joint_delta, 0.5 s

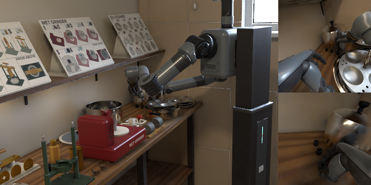R joints 36 14 -52 67 7 -55 92, 659 -8 816, 7 36 -93, 91 -41 -9, 8, tips 17 30 124, 25 65 125, 6 44 74, -13 40 66. L joints 19 51 -29 109 60 -57 22, 561 174 930, -16 -30 -94, -93 37 3, 42, tips 17 -3 123, 27 -89 125, 6 -35 77, -13 -40 67. Torso joints 729. Base. Camera -1095 1672 1473, 72 -65 -22, -68 -74 -4

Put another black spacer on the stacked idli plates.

R504523500553522466488492t501507498i499493498m500500495r500500495 L500500500501499500500499t500499500i500500500m500500500r500500500 B500500500
